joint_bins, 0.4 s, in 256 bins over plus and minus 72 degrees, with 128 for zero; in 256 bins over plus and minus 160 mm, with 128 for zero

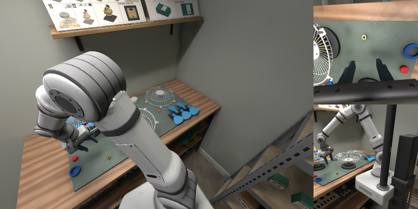R joints -42 24 111 -18 55 39, 434 262 144, 7 -28 -96, -25 92 -29, 48. Torso joints 519. Base. Camera -3 111 707, 66 -35 -67, -47 -88 0

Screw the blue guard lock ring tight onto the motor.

119 140 119 155 111 101 156 128 128 128 128
